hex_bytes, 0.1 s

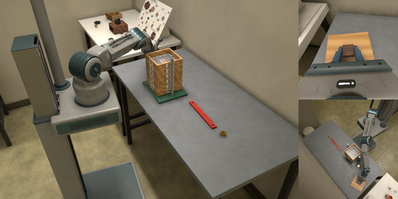R 76 919 1767, 58 62 53, 67 0 -74, 36. Base. Camera 950, -3 59 81, 100 5 0

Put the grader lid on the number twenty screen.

83D7FE7D1800800800C47800800800
